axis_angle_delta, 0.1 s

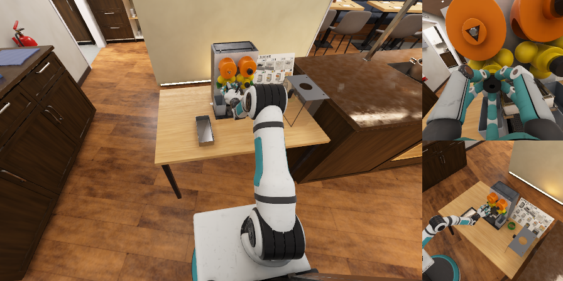R 896 -73 235, 100 1 0, 0 -33 -94, 28, tips 0 -22 145, 19 -6 144, 12 17 145, -14 17 145, -21 -7 146. Base. Head -9 52. Camera 19 175 823, 61 -9 -78, -15 -99 0

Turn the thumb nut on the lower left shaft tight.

position: -0.1 -0.1 0.0; rotation: 0.99 0.08 -0.08 2.1; gripper: 1.7; thumb: 0.0 0.1 -0.1; index: -0.2 0.1 -0.1; middle: -0.2 -0.1 -0.1; ring: 0.2 -0.2 -0.1; little: 0.3 0.1 -0.1
base: 0.0 0.0 0.0
